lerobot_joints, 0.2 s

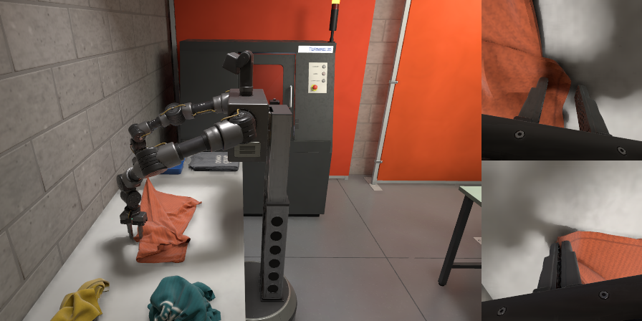R joints 81 4 -125 32 -68 29 34, 631 -230 97, -14 0 -99, -99 0 14, 2. L joints 77 22 -120 69 -53 0 43, 562 259 19, 0 0 -100, 99 -12 0, 36. Torso joints 857. Base. Camera 89 1522 934, -1 -92 -39, -100 1 1
{"right_j1.pos": 80.8, "right_j2.pos": 4.3, "right_j3.pos": -125.5, "right_j4.pos": 32.2, "right_j5.pos": -67.8, "right_j6.pos": 28.7, "right_j7.pos": 34.3, "right_grip.pos": 2, "left_j1.pos": 76.8, "left_j2.pos": 22.3, "left_j3.pos": -120.3, "left_j4.pos": 68.7, "left_j5.pos": -52.8, "left_j6.pos": 0.4, "left_j7.pos": 42.8, "left_grip.pos": 33, "t1.pos": 857.0, "forward.pos": 0.0, "left.pos": 0.0, "turn_left.pos": 0.0}

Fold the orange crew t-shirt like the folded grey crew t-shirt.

{"right_j1.pos": 80.8, "right_j2.pos": 4.2, "right_j3.pos": -125.6, "right_j4.pos": 32.1, "right_j5.pos": -67.8, "right_j6.pos": 28.9, "right_j7.pos": 34.2, "right_grip.pos": 4, "left_j1.pos": 76.4, "left_j2.pos": 22.1, "left_j3.pos": -120.4, "left_j4.pos": 68.2, "left_j5.pos": -52.5, "left_j6.pos": 0.4, "left_j7.pos": 42.5, "left_grip.pos": 33, "t1.pos": 857.0, "forward.pos": 0.2, "left.pos": 0.0, "turn_left.pos": 0.0}
